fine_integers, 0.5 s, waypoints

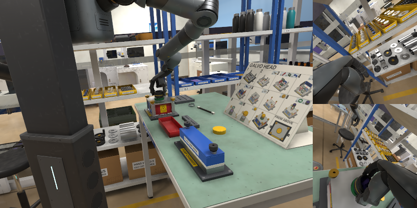R 464 -187 127, 1 -2 -100, 29 96 -1, 54, tips 17 11 124, 27 82 125, 6 82 125, -13 41 66. L 301 375 88, 0 -1 -100, -71 -70 1, 12, tips 16 -32 123, 25 -61 124, 6 -61 125, -13 -40 67. Base. Camera -589 -522 377, 91 31 -28, 30 -95 -8
46402,-18709,12658,4664,30960,-221,5444,1667,1110,12355,2677,8222,12482,560,8186,12479,-1314,4055,6642,30102,37519,8807,28875,-12087,80,1242,1644,-3215,12318,2479,-6111,12415,560,-6103,12453,-1307,-3984,6654,0,0,0

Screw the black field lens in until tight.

46382,-18591,12843,-11273,29278,4,5413,1654,1049,12355,2656,8204,12480,560,8245,12403,-1331,4053,6653,30074,37508,8817,28871,-12086,84,1238,1642,-3226,12318,2461,-6118,12413,560,-6109,12450,-1320,-3983,6664,4,0,4
